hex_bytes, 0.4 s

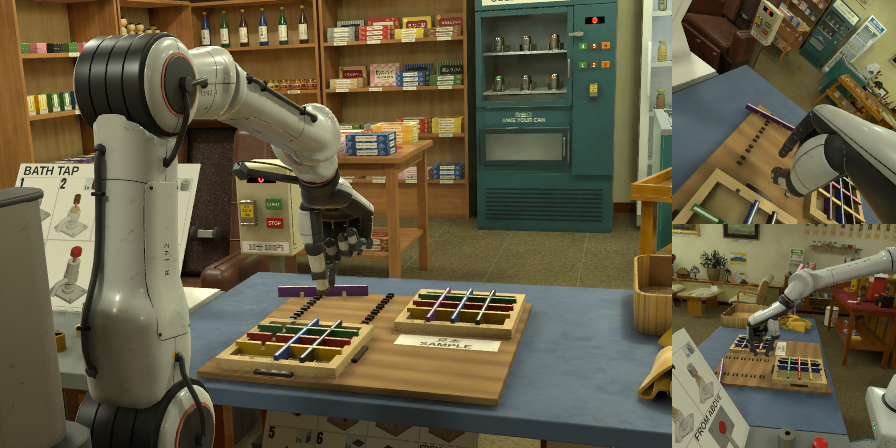R -34 377 1342, -1 100 0, 29 0 96, 8, tips 21 45 176, 22 88 178, 9 62 104, -14 57 94, -30 55 84. Base. Camera 464, -1 21 98, 100 5 0

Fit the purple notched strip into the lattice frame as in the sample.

900D0A83C8307E7669F22800800800800800800800800800800800800800800800800800800
